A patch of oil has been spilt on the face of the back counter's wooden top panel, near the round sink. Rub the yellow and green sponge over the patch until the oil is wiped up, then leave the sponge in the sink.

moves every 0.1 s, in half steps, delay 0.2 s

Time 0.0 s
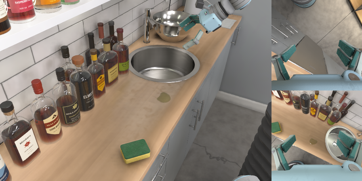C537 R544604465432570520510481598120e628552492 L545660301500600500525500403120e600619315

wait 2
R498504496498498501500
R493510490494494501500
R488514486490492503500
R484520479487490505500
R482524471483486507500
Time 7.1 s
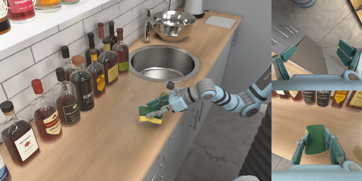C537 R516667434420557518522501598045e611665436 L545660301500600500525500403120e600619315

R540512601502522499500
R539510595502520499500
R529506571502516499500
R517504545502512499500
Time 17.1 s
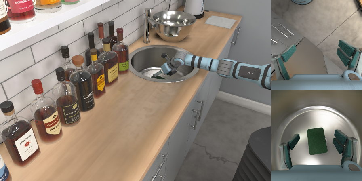C537 R537706559463577552581500559104e609659497 L545697301500600500525500403120e600657315

R503406501499516498500
R501402502499512498500
R500404500500504500500
R500410500500496500500
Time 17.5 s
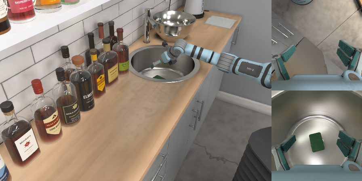C537 R537685559469578554587500550120e607651498 L545697301500600500525500403120e600657315

R500432500500494500500
R500454500500494500500
R498478501
R498494501501498502500
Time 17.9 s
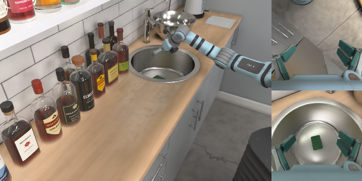C537 R537671559467578553585500552120e605646498 L545697301500600500525500403120e600657315

hold
hold
hold
hold
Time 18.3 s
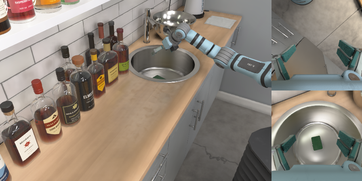C537 R537669559466578553584500554120e605645498 L545697301500600500525500403120e600657315

hold
hold
hold
hold
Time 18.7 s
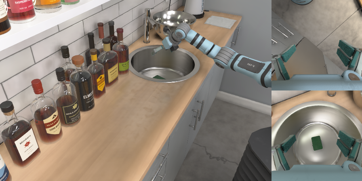C537 R537669559466578553584500554120e605645498 L545697301500600500525500403120e600657315

L500500500
hold
hold
hold
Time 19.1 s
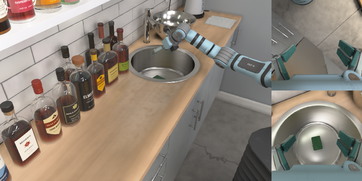C537 R537669559466578553584500554120e605645498 L545697301500600500525500403120e600657315

hold
hold
hold
